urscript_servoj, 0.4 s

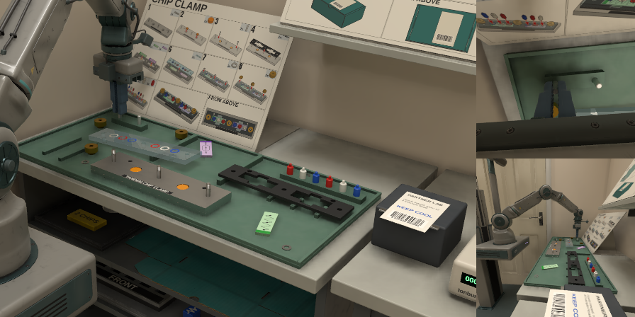R joints -17 51 10 70 -10 60 31, 652 243 44, 1 -1 -100, -5 -100 1, 6. Torso joints 451. Camera -498 -769 620, 78 47 -42, 53 -85 4
servoj([-0.2969, 0.8897, 0.1734, 1.2198, -0.1664, 1.0399, 0.5416])
rq_move(240)
set_torso([0.451])

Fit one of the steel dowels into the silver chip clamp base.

servoj([-0.2567, 0.7718, 0.2052, 1.2991, -0.1720, 1.0812, 0.5364])
rq_move(255)
set_torso([0.452])
